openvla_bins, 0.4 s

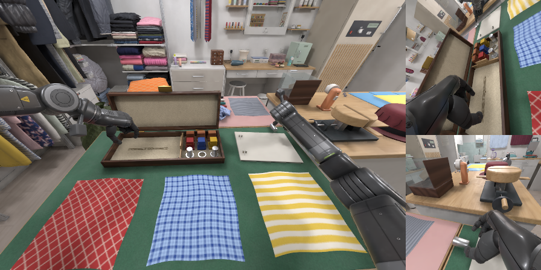R 404 -57 706, -2 21 98, 100 0 1, 23, tips 15 20 124, 15 74 125, 6 43 74, -10 40 66, -21 39 59. L -286 14 512, -11 66 74, -79 39 -47, 26, tips 15 -19 124, 15 -75 125, 6 -43 74, -10 -40 66, -21 -39 59. Base. Head -3 30. Camera 1269, 1 -77 -64

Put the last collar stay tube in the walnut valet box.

128 131 138 128 128 128 62 128 128 128 128 128 128 128 128 128 128 128 128 128 128 128 128 128 128 128 128 128 68 128 128 128 128 128 128 128 128 128 128 128 128 128 128 128 128 128 128 128 128
